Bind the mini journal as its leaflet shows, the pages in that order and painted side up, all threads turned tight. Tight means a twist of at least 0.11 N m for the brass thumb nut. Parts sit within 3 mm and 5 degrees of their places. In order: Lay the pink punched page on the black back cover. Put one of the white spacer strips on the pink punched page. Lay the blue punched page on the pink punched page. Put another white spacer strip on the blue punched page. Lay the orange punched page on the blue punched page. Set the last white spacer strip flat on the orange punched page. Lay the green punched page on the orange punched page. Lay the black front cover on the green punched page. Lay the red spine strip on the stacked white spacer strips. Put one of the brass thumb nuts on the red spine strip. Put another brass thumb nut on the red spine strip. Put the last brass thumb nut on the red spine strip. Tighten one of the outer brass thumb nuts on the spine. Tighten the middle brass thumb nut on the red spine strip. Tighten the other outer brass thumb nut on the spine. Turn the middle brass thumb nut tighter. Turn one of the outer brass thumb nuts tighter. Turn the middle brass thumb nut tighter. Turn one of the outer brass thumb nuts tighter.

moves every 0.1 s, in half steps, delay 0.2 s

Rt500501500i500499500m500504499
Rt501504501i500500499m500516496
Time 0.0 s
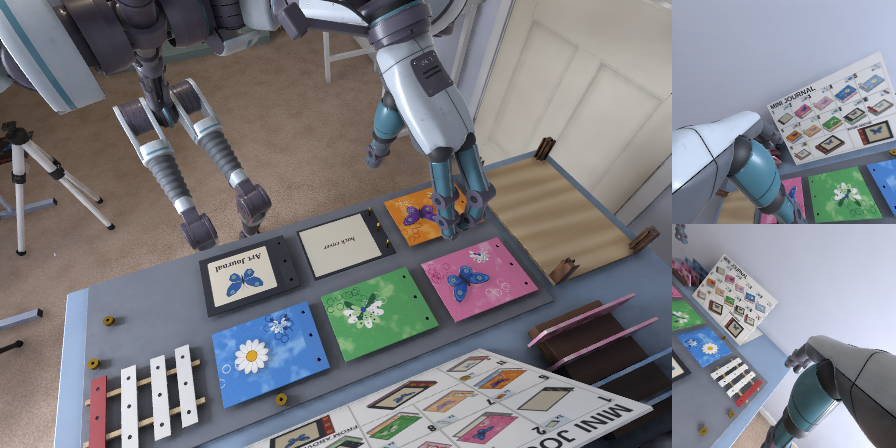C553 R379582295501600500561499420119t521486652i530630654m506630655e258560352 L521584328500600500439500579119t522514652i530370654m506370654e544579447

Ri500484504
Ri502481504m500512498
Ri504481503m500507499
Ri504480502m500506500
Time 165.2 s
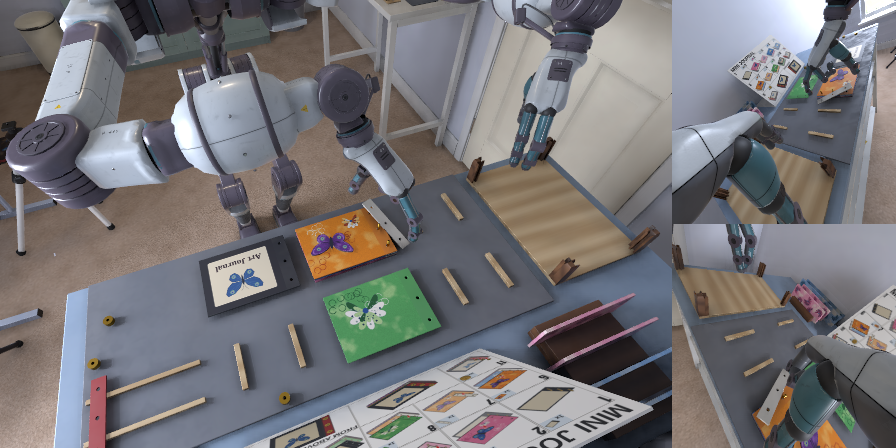C553 R518640372490599511575515436088t517495653i530552580m506654650e391596357 L594627401500600500533500594119t522514652i530370654m506370654e584597532

hold
Rt504503500i499496512m500474505
Rt504499500i500504548m500470504
Rt503495500i500541571m500476503
Rt501492499i502575559m500495500
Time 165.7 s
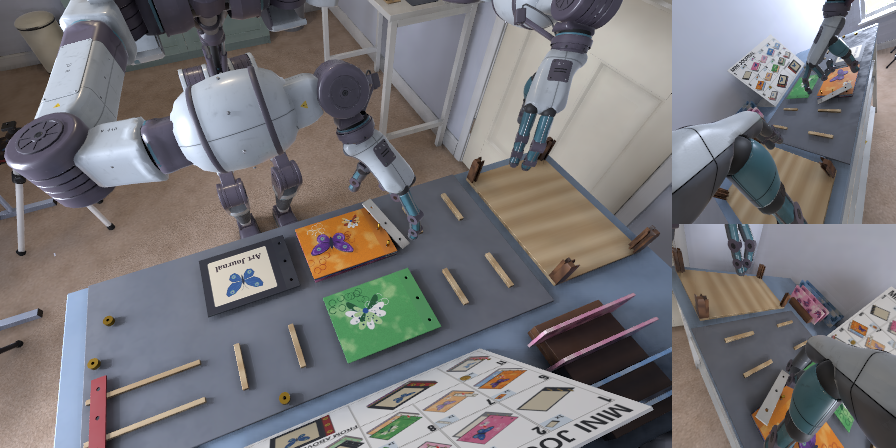C553 R518639372490599511575515436083t518496653i530551582m506648651e391596357 L594627401500600500533500594119t522514652i530370654m506370654e584597532

Rt500492499i500569527m500504501
Rt500494499i499542501
Rm500503500
Ri499506498
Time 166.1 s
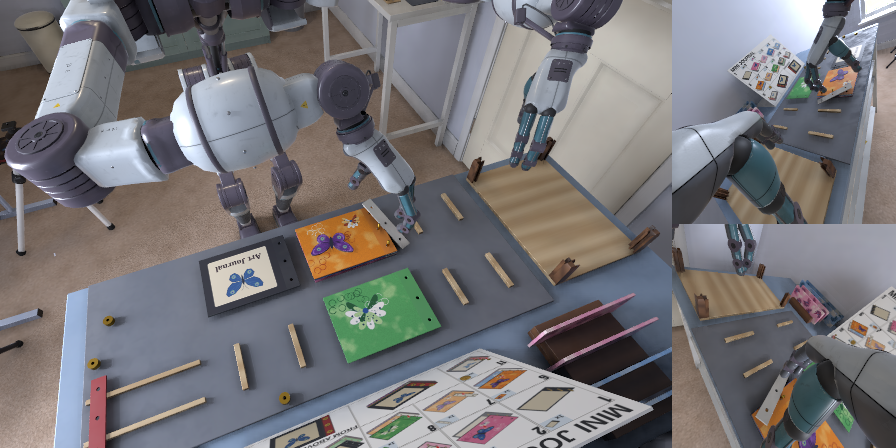C553 R518640372490599511575515436111t521490653i531615657m506627654e391596357 L594627401500600500533500594119t522514652i530370654m506370654e584597532

hold
Rt500504502i500497501m500499500
R500500500500494500500t500508502i500492501m500495500
R501500498503488499500t500510501i500489501m500492500
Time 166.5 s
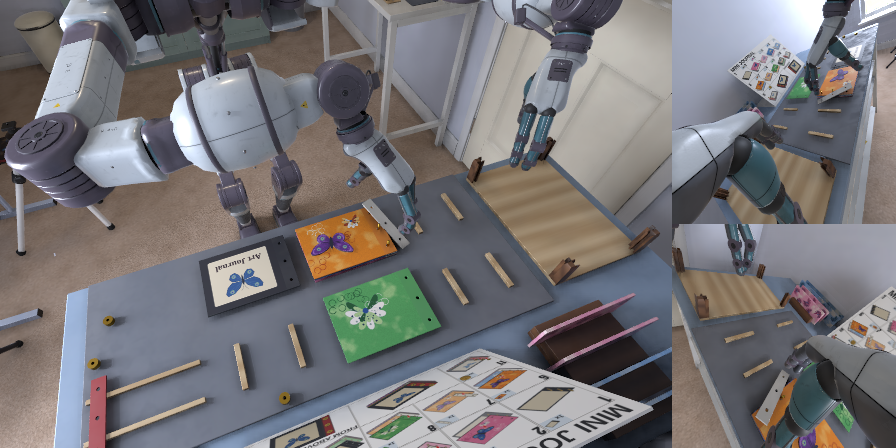C553 R518640372490599511575515436119t521486652i530629654m506630654e391596357 L594627401500600500533500594119t522514652i530370654m506370654e584597532

R501500498504482498500t500510500i500490500m500490500
R501502498506476499500t500510500i500490500m500489500
R502502501506470499500t500511500i500490500m500489500
R502500501507468497500t500511500i500489500m500489500
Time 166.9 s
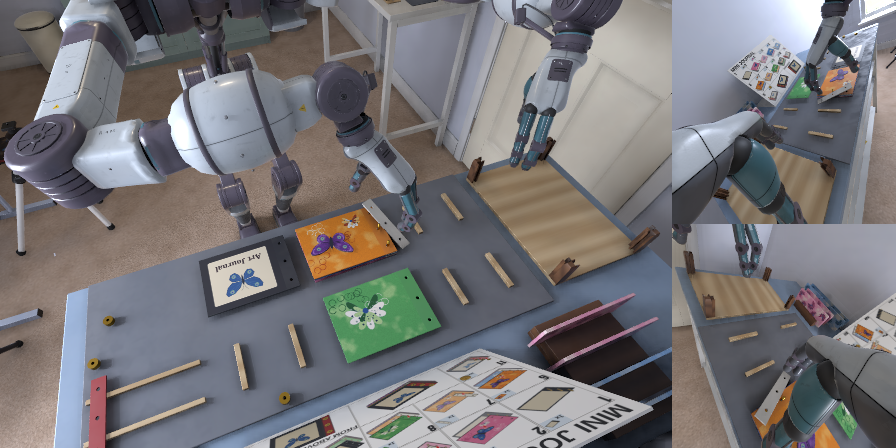C553 R519639371489599511580515442102t521497653i530618655m506622654e390597357 L594627401500600500533500594119t522514652i530370654m506370654e584597532

R503500499508466498500t500511500i500490500m500489500e491508499
R501500498508466498500t500511500i500490500m500489500
R503500499508466498500t500510500i500490500m500489500
R503500499508466498500t500510500i500489500m500489500
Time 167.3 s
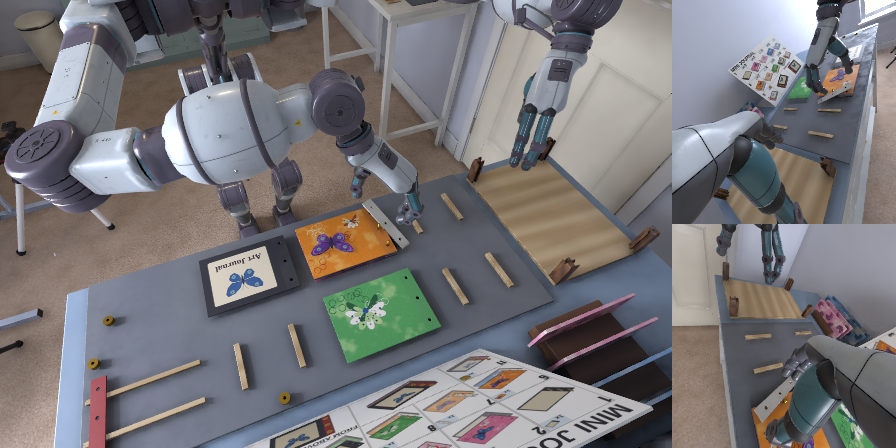C553 R519640372488598513591516463076t521510653i530605655m506609654e389599357 L594627401500600500533500594119t522514652i530370654m506370654e584597532

R503500499508466498500t500509500i500495500m500489500
R503502499507466497500t500507500i500495500m500495500
R503500499507466497500t500502500i500497500m500495500
R502502501508466498500t500498500i500498500m500500501
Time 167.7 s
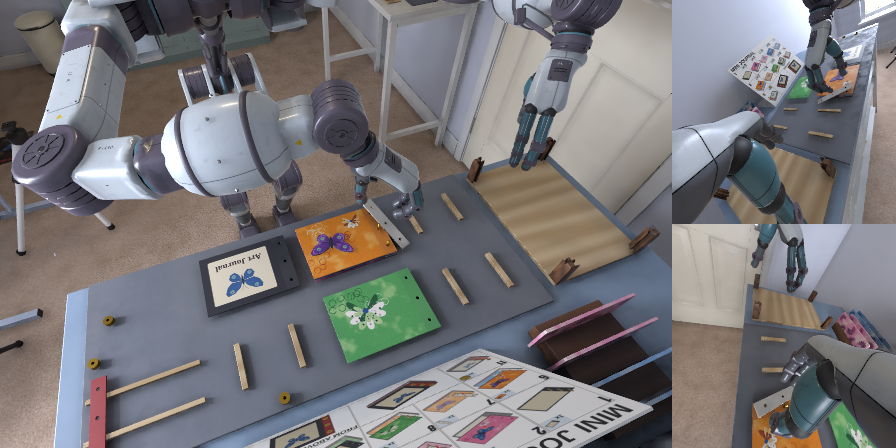C553 R519640372485598515598517488051t521522653i529593655m506595654e390602358 L594627401500600500533500594119t522514652i530370654m506370654e584597532

R502502501508466498500t501506499i500494499m500497500e518508505
R503500499507464500500t500501500i500499500m500499500
R503498499507464500500t500504499i500497499m500498499
R504500501508466498500t500499500i500502500m500499500
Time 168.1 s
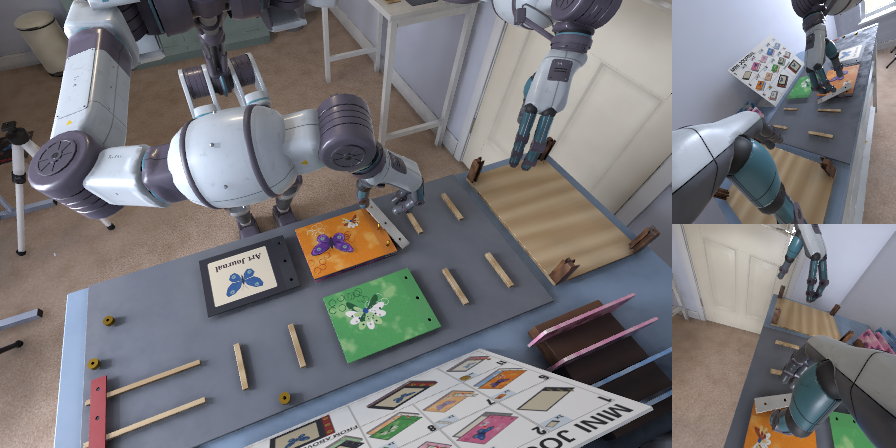C553 R520640372483597516598515514045t521525653i529589655m506591655e393605359 L594627401500600500533500594119t522514652i530370654m506370654e584597532

R503502499508466498500
R502502501507466500500
R502502501507466500500
R503500499506466499500
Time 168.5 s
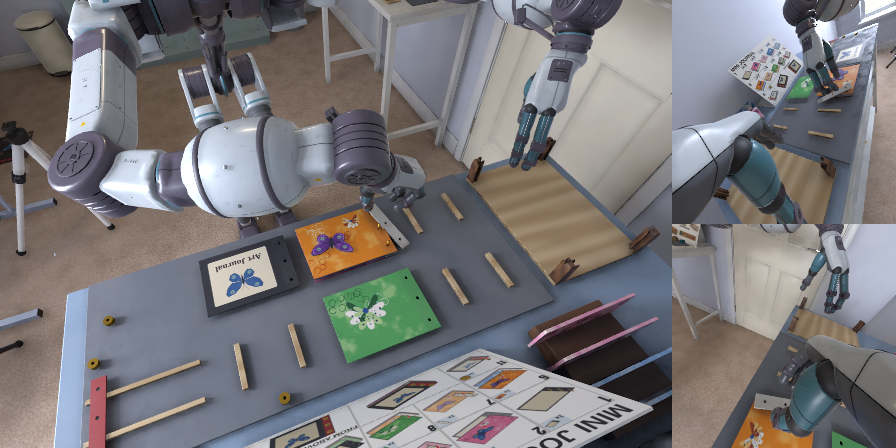C553 R520640372480597516591512539041t522527653i529588654m506589655e399607360 L594627401500600500533500594119t522514652i530370654m506370654e584597532

R503500499506470499500
R503502499504474501500e532492509
R502510501504482501500
R502518501502490501500
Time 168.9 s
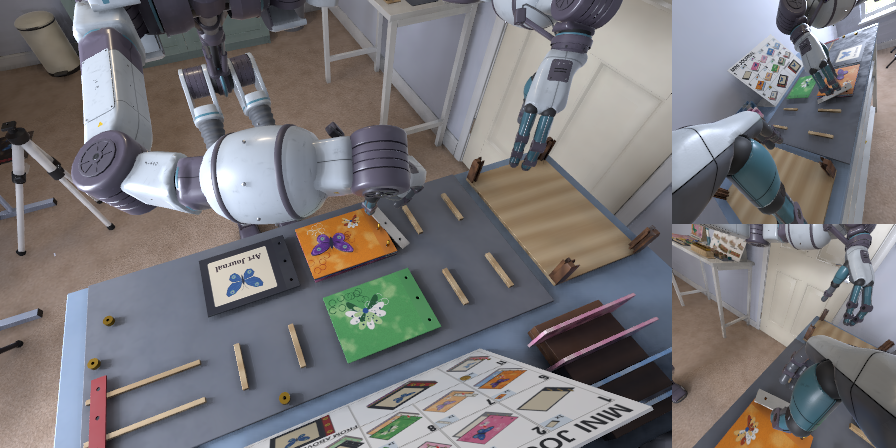C553 R520640372478596515579509561042t522527653i529589654m506589655e406609363 L594627401500600500533500594119t522514652i530370654m506370654e584597532

R500518500
hold
hold
hold
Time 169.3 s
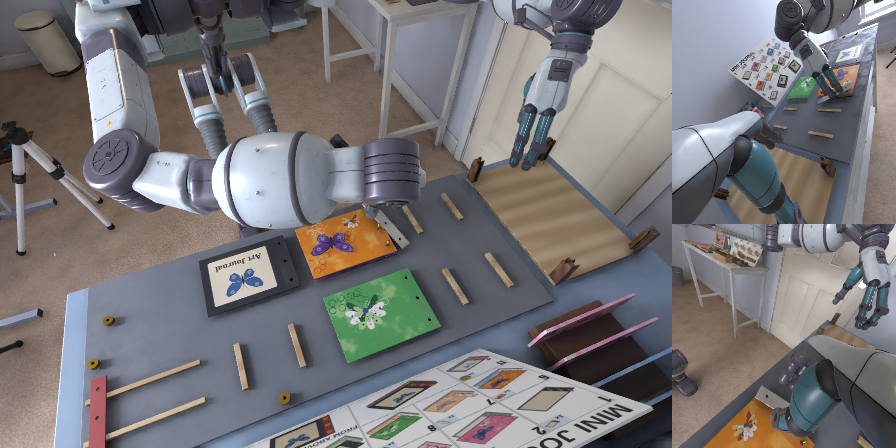C553 R521643372476596515573508568042t522527653i529589654m506589655e410609364 L594627401500600500533500594119t522514652i530370654m506370654e584597532

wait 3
R497510501t500502500i500498500m500498500
R495522504499502502500t500506499i500496499m500497499
R495528504501502503500t500500501i500499500m500499500
R495524504t500502500i500498500m500499500
